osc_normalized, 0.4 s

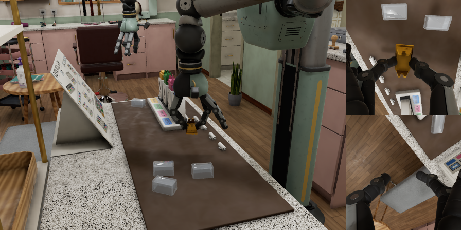R 564 -297 981, 0 0 -100, 59 81 0, 45, tips 0 -32 145, 23 99 132, 0 30 147, -23 103 129. L 505 372 886, 0 1 -100, 96 -27 -1, 17, tips 0 18 145, 23 -89 139, 0 -16 146, -23 -90 139. Base. Camera 757 1137 1231, -24 -90 -37, -96 26 -3

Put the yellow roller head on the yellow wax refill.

[0.001, -0.002, -0.001, 0.000, 0.000, 0.000, 0.28, 0.000, 0.000, 0.000, 0.000, 0.000, 0.000, 0.000, 0.000, 0.000, 0.000, 0.000, 0.000, -0.054, -0.562, 0.228, -0.001, 0.011, 0.076, 0.96, 0.000, -0.021, -0.013, 0.000, 0.015, 0.008, 0.000, 0.031, -0.019, 0.000, 0.022, 0.011, 0.000, 0.000, 0.000]
